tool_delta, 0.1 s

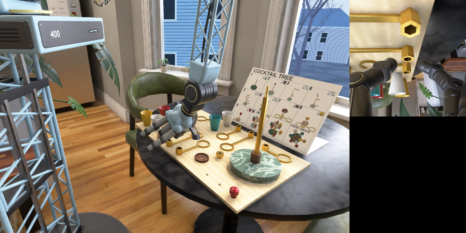R -18 451 807, -36 83 42, -83 -8 -56, 37, tips 0 -31 176, 30 115 165, 0 29 178, -30 122 159. Base. Camera 513, 0 41 91, 100 1 0

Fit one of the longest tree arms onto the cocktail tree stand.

R506499515500500500501t500500499i500506495m500500499r500504497 B500500500
